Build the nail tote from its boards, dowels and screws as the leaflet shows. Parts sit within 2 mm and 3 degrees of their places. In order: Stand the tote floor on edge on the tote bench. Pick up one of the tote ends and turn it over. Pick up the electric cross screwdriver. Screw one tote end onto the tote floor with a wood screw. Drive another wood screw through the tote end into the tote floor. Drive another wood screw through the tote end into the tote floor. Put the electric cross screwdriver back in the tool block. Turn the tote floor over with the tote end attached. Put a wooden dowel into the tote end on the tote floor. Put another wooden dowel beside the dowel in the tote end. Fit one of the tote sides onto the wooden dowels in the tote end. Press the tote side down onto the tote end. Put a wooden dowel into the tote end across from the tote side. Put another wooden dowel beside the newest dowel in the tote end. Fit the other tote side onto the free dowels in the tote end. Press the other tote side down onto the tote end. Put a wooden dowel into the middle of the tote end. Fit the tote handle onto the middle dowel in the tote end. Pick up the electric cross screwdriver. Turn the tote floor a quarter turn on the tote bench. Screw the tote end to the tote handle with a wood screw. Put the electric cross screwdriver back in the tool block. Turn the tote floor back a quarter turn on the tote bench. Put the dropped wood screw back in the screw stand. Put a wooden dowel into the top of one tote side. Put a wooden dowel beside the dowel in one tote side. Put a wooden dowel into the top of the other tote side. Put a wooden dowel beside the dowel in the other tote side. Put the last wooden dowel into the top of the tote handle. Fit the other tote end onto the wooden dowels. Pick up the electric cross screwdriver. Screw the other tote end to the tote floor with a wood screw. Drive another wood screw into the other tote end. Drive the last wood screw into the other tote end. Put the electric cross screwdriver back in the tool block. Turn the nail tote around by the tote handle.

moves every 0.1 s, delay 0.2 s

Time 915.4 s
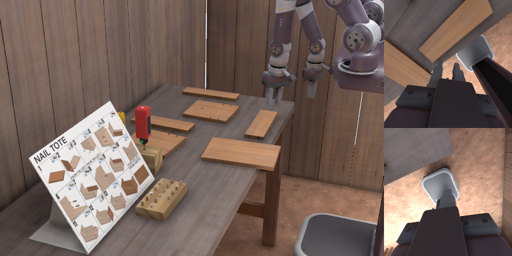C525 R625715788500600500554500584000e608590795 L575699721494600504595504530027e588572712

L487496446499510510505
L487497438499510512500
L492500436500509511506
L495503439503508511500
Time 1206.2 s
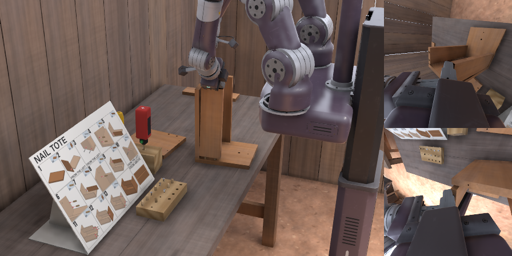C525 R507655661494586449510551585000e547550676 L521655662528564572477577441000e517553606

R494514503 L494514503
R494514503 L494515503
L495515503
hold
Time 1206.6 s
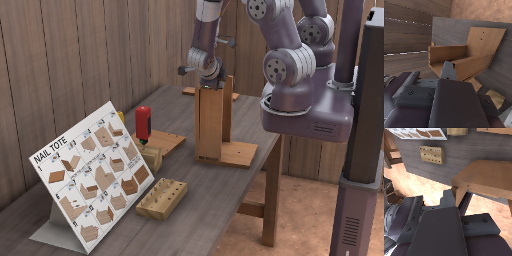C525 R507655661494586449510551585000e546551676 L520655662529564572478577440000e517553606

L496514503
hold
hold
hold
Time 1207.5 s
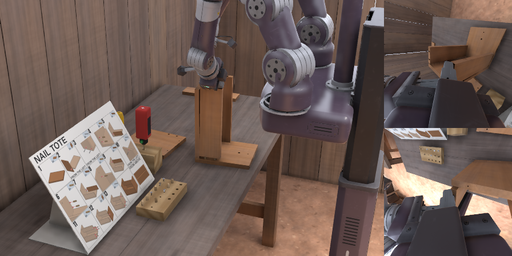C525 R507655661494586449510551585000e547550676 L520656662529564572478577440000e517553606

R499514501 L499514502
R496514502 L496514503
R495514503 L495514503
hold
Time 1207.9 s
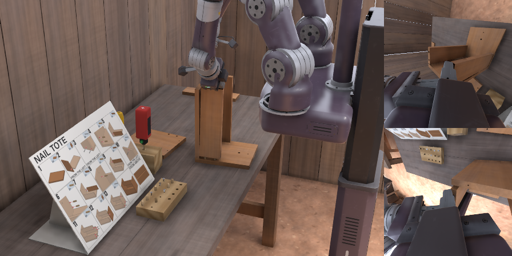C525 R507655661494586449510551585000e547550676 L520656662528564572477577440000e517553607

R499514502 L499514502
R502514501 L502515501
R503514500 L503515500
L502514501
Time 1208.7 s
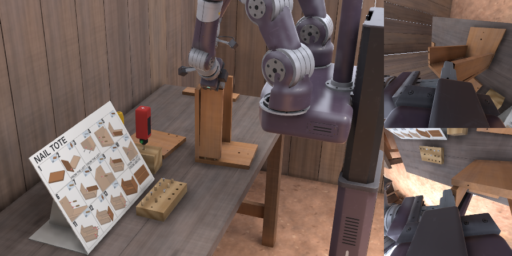C525 R507656661494586449510551585000e547550676 L520656662528564572477577440000e517553607

R499514502 L499515502
R502515501 L502515501
R503514500 L503514501
L502514501
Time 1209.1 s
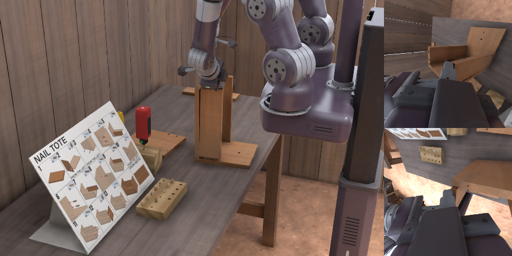C525 R507656661494586449510551585000e547550676 L520656662529564572477577441000e517553607

R499514502 L499514502
R497514502 L497514503
R495514503 L495514503
R496514502 L496515503
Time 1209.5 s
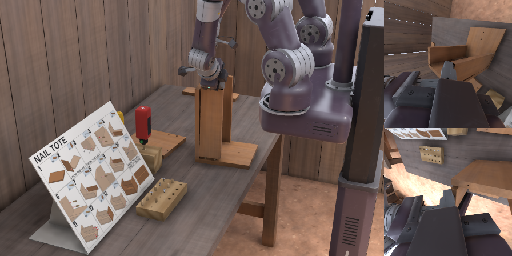C525 R507656661494586449510551585000e547550676 L520656662528564572477577440000e517553607

R499514502 L499515502
R502514501 L502515501
R503515500 L503514501
hold
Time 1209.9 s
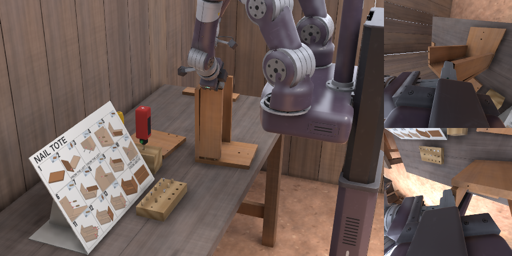C525 R507656661494586449510551585000e547550676 L520656662529564572477577441000e517553607

R499514502 L499514502
R497514502 L497514503
R495514503 L495514503
R496514503 L496515503
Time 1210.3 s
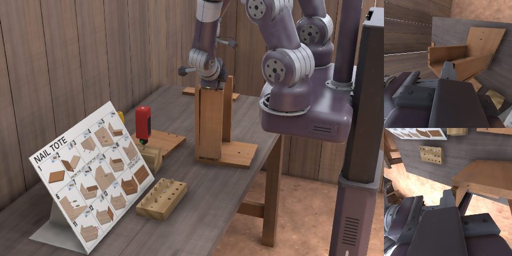C525 R507656661494586449510551585000e547550676 L520656662528564572477577440000e517553607

R499514502 L499515502
R502514501 L502515501
R503514500 L503514501
hold
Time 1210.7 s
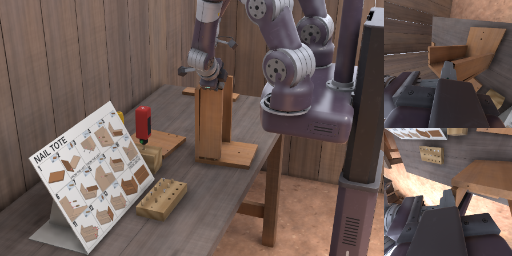C525 R507656661494586449510551585000e547550676 L520656662529563572477577441000e517553607

R499514502 L499514502
R497514502 L497514503
R495514503 L495515503
R496514503 L496514503
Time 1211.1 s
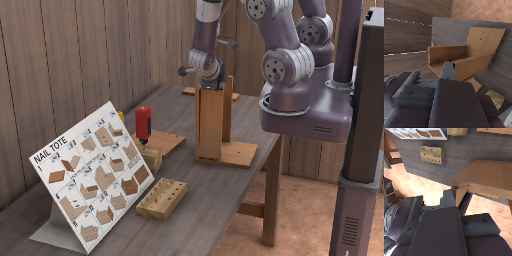C525 R507656661494586449510551585000e547550676 L520656662528564572477577440000e517553607

R499514502 L499515502
R502514501 L502515501
R503515500 L504514501
L502514501
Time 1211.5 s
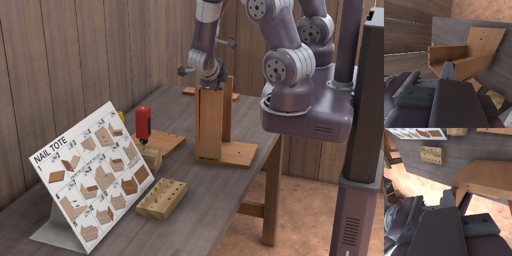C525 R507656661494586449510551585000e547550676 L520656662529564572477577441000e517553607

R499514502 L499514502
R497514502 L497514503
R495514503 L495515503
R496514503 L496515503
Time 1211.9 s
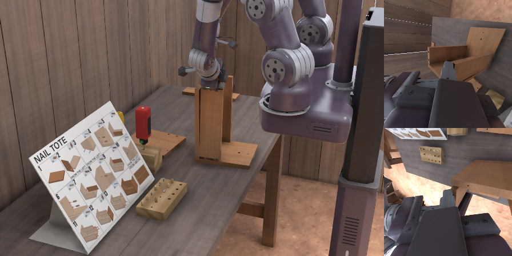C525 R507656661494586449510551585000e547550676 L520656661528564572477577440000e517553607

R499514502 L499514502
R502514501 L502514501
R504514500 L504515501
R503514501 L503514501
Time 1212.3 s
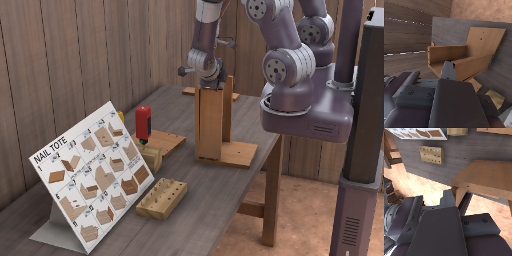C525 R507656661494586449510551585000e547550676 L520656662529564572477577441000e517553607

R499514502 L499514502
R497514502 L497514503
R495514503 L495514503
R494514503 L494515504
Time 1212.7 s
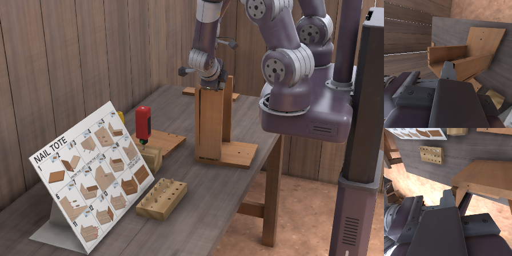C525 R507656661494586449510551585000e547551676 L520656661528564572477577440000e517553607

R494514504 L494515504
hold
R495515503
L496514503
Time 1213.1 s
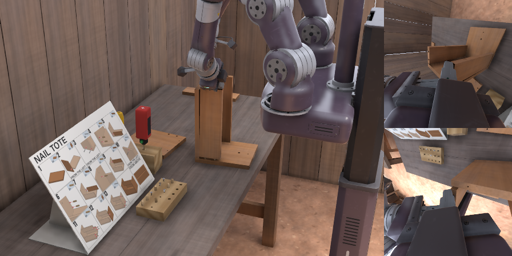C525 R507656661494586449510551585000e546551676 L520656662529564572478577440000e516554607

hold
hold
R498514502 L498514503
R502514501 L502514502
R504514500 L504514501
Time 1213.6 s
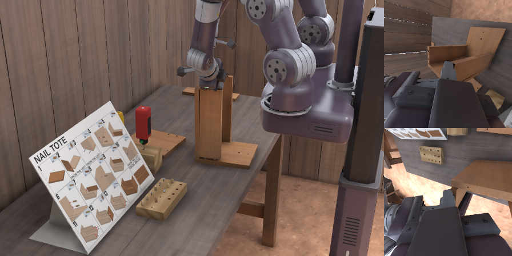C525 R506656661495586449510551585000e546551676 L520656662529564571478577440000e516554607

R504514500 L504514500
L503514501
R500514502 L500514502
R497514502 L497514503
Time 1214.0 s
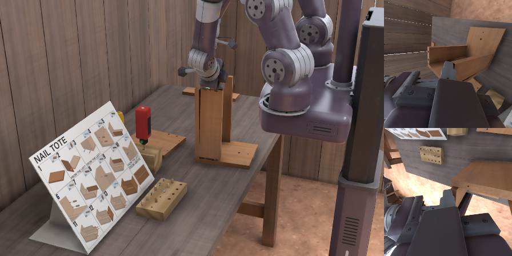C525 R507656661494586449510551586000e547550676 L520656661528564572477577440000e517553607

R495514503 L495514503
R496514503 L496514503
R500514502 L500515502
R502514501 L502515501
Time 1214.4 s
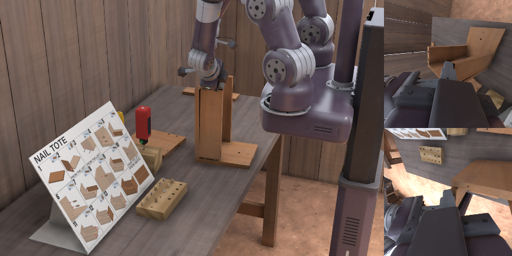C525 R507656661494586449510551585000e546551676 L520656662529564572478577440000e517554607

R503514500 L504514501
L502514501
R500514502 L500514502
R497514502 L497514503
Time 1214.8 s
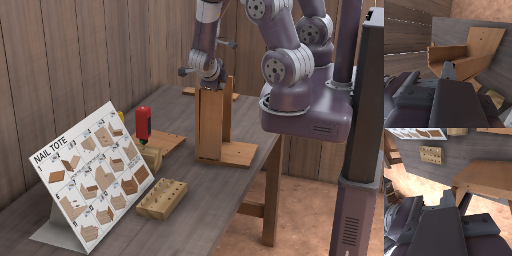C525 R507656661494586449510551586000e547550676 L520656661528564572477577441000e517553607

R495514503 L495515503
R496514503 L496514503
R500514502 L500514502
R502514501 L502515502
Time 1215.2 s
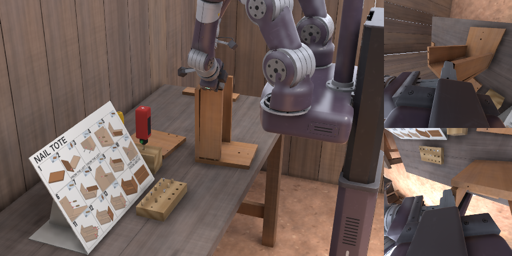C525 R507656661494586449510551585000e546551676 L520656662529564572478577440000e516554607

R504514500 L504515501
R503514501 L503514501
R499514502 L499514502
R497514502 L497514503
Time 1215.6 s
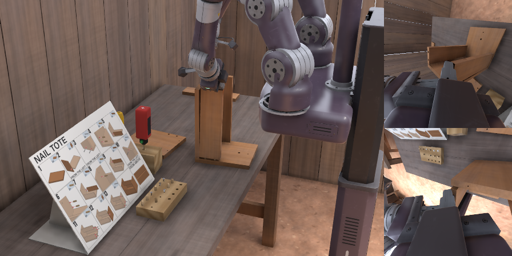C525 R507656661494586449510551586000e547550676 L520656661528564572477577441000e517553607

R495514503 L495514503
R496514503 L496514503
R500514502 L500515502
R502514501 L502515502
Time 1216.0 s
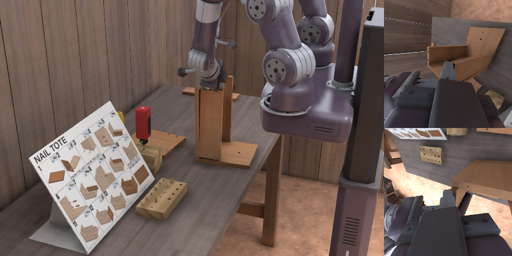C525 R507656661494586449510551585000e546551676 L520656662529564572478577440000e517554607

R503514500 L504515501
L503514501
R500514502 L500514502
R497514503 L497514503
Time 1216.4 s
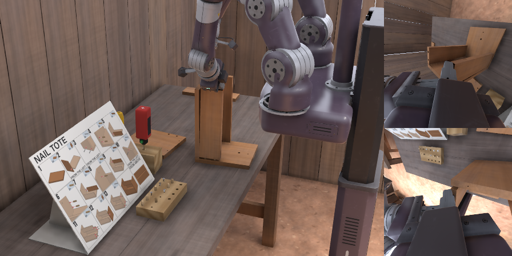C525 R507656661494586449510551586000e547550676 L520657661528564572477577441000e517553607

R495514503 L495514503
R496514503 L496514503
R500514502 L500515502
R502514501 L502515501
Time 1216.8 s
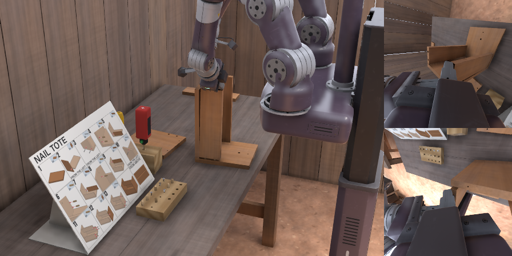C525 R507656661494586449510551585000e546551676 L520656662529564572478577440000e516554607

R504515500 L504515501
R503514501 L503514501
R500514502 L500514502
R497514502 L497514503
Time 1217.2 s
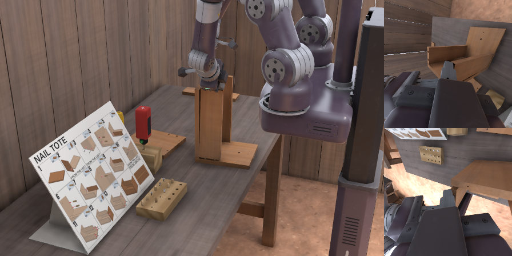C525 R507656661494586449509551586000e547550676 L520657661528564572477577441000e517554607

R495514503 L495514503
R496514503 L496514503
R500514502 L500515502
R502514501 L502515501
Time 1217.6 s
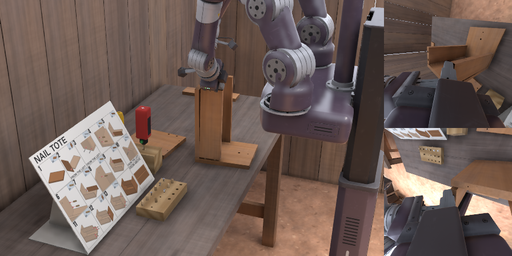C525 R507656661494586449510551585000e546551676 L520657662529564572478577440000e516554607

R504514500 L504514501
R503514501 L503514501
R500514502 L500514502
R497514502 L497514503
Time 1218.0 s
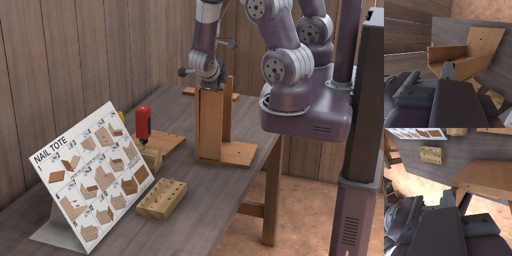C525 R507656661494586449510551586000e547550676 L520657661528564572477577441000e517554607

R495514503 L495514503
R496514503 L496515503
R500514502 L500515502
R502514501 L502515501
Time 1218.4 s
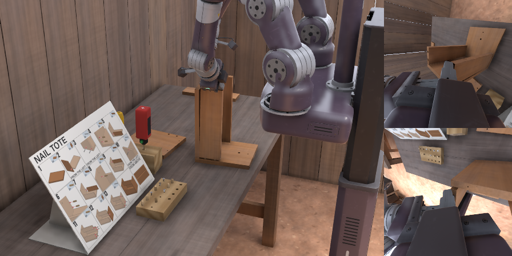C525 R507657661494586449510551585000e546551676 L520657662529564572478577440000e516554607

R504515500 L504514501
R503514501 L503514501
R500514502 L500514502
R497514502 L497514503
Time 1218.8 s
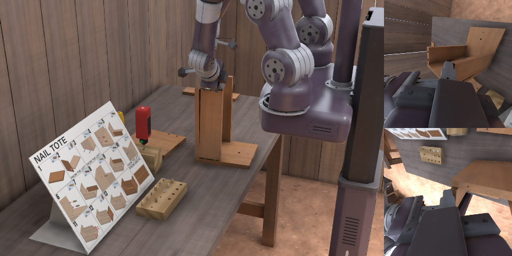C525 R507657661494586449510551586000e547551676 L520657661528564572477577441000e517554607

R495514503 L495514503
R494514503 L494515504
hold
R495514503 L495514504
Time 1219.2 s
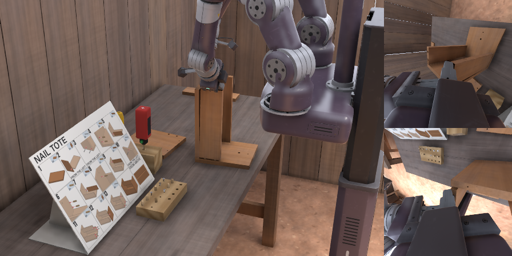C525 R507657661494586449510551585000e546551676 L520657662529564572478577440000e516554607

hold
R496515503
hold
hold
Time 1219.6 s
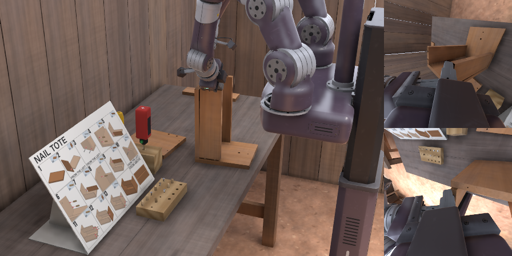C525 R506657661495586449510551585000e545552676 L520657662529564571478577440000e516554607

R498514502 L498515503
R502514501 L502515501
R504514500 L504514501
R505514500 L505514501
R503514501 L503514501
R500514501 L500514502
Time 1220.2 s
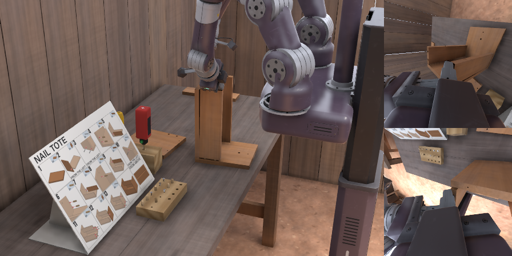C525 R507657661494586449510551585000e547551676 L520657662529564572477577440000e517554607

R497514502 L497514503
R495514503 L495514503
R497514503 L497514503
R500514502 L500514502
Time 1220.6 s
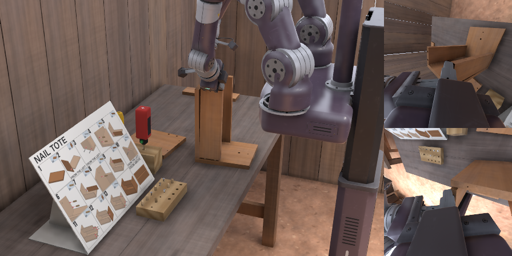C525 R507657661494586449510551585000e546551676 L520657661528564572477577440000e516554607

R502514501 L502514501
R504514500 L504515501
R503514501 L503514501
R500514502 L500514502
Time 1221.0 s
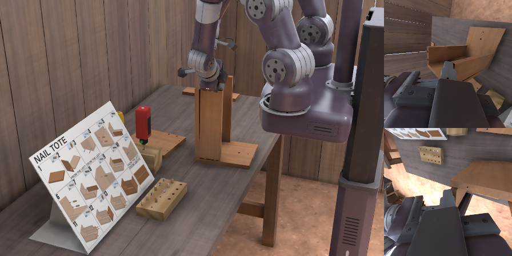C525 R507657661494586449510551585000e547551676 L520657661528564572477577441000e517554607

R497514502 L497514503
R495514503 L495514503
R496514503 L496514503
R500514502 L500515502
